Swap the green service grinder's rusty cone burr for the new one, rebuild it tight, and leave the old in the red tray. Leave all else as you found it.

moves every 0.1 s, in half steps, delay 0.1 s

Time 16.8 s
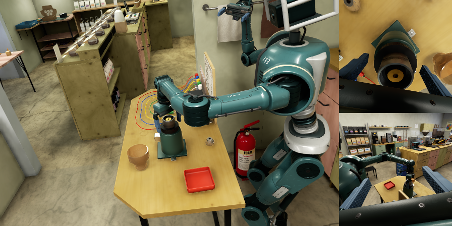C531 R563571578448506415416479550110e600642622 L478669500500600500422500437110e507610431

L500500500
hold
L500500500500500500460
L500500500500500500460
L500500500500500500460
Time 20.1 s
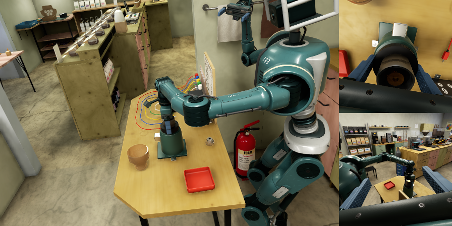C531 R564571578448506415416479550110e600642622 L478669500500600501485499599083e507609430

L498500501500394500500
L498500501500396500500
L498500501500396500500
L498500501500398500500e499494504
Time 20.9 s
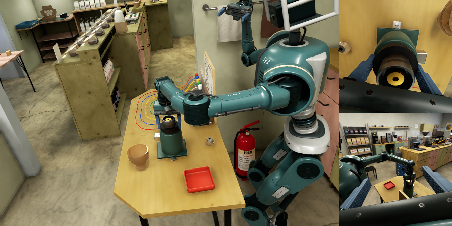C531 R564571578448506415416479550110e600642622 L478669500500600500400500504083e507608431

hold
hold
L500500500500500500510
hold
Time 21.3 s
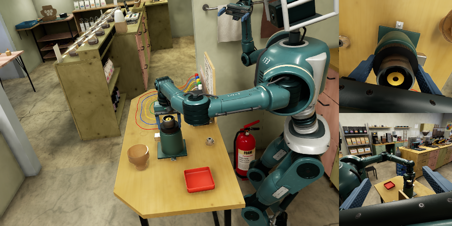C531 R564571578448506415416479550110e600642622 L478669500500600500400500502083e507608431

hold
hold
L500500500500516500500
L500500500500542500500
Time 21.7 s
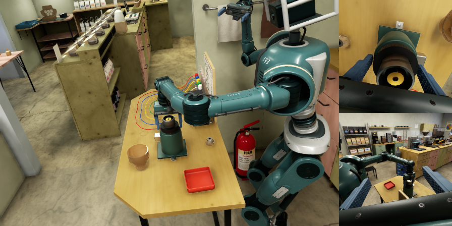C531 R563571578448506415416479550110e600642622 L478669500500600500400500503093e507608431

L500500500500568500500
L500500500500588500500
L500500500500600500500
L500500500500604500500
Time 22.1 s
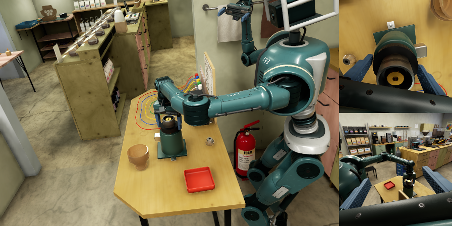C531 R563571578448506415416479550110e600642622 L478669500500600500417500555093e507609431

L499500498500604500500
L499500498500604500500e500496500
L500500500500604500500
L499500502500604500500
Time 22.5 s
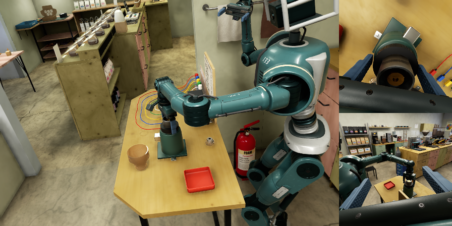C531 R563571578448506415416479550110e600642622 L478669500500600500470500595093e507609430

L500500500500604500500
L500500500500604500500
L500500500500604500500
L500500500500606500500
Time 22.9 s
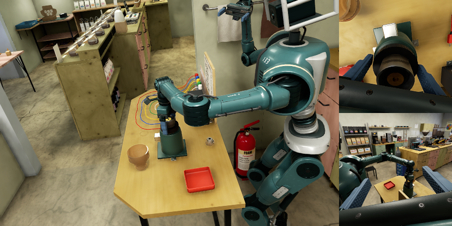C531 R563571578448506415416479550110e600642622 L478669500500600500555500584093e507610431

L500500500500604500500
L500500500500604500500e501494498
L500500500500604500500
L500500500500604500500
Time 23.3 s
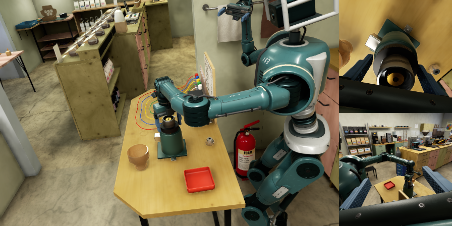C531 R563571578448506415416479550110e600642622 L478669500500600500595500530093e507609431

L500500500500604500500
L500500500500604500500
L500500500500604500500
L500500500500604500500
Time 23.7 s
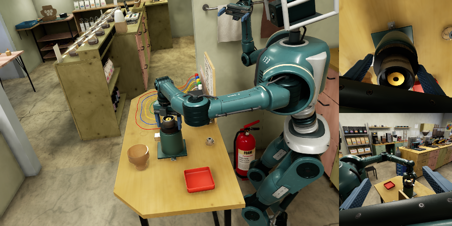C531 R563571578448506415416479550110e600642622 L478669500500600500584501445093e507610430

L500500500500604500500
L500500500500604500500
L500500500500604500500
L500500500500604500500
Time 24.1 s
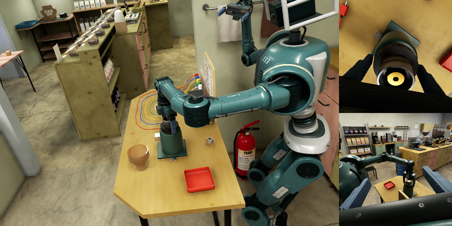C531 R563571578448506415416479550110e600642622 L478669500500600501530501405093e507610430

L500500500500604500500e498494501
L500500500500604500500
L500500500498596501500
L500500500498580501500
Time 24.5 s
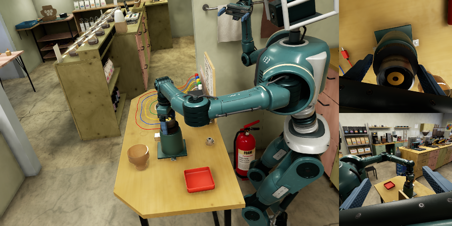C531 R564571578448506415416479550110e600642622 L478669500500600501447500415093e507610430

L500500500500556500500
hold
L500500500500506500500
hold
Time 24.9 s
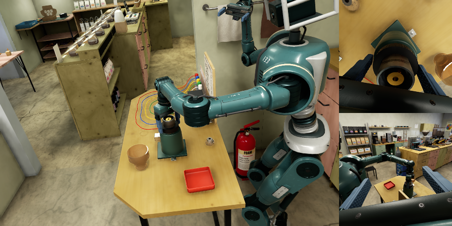C531 R563571578448506415416479550110e600642622 L478669500500600500422500437093e507610430

hold
L500500500500498500460
L500500500500498500460
L500500500500500500460
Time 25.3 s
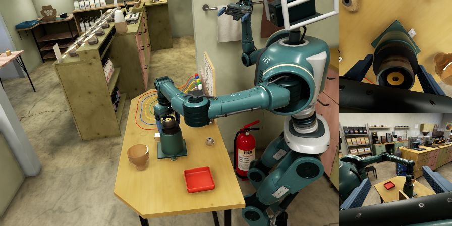C531 R563571578448506415416479550110e600642622 L478669500500600500422500438088e507610431

L500500500500500500490
L500500500500500500490
L500500500500500500490
L500500500500486500500
L500500500500460500500
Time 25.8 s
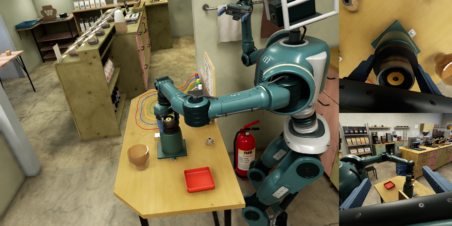C531 R563571578448506415416479550110e600642622 L478669500500600500423500437082e507610431

L500500500500432500500
L500500500500410500500
L500500500500400500500
L500500500500396500500e498494501
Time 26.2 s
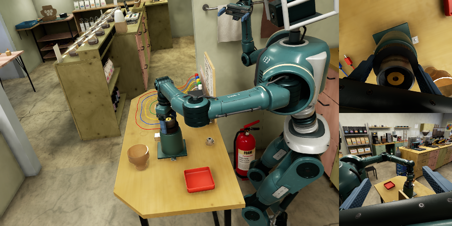C531 R563571578448506415416479550110e600642622 L478669500500600500458500409082e507610431

L500500500500396500500
L500500500500394500500
L500500500500396500500
L500500500500396500500
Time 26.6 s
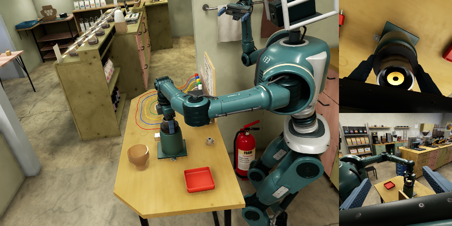C531 R564571578448506415416479550110e600642622 L478669500500600500544500410082e507610431

L500500500500394500500
L501500502500394500500e498496501
L501500502500396500500
L501500502500396500500
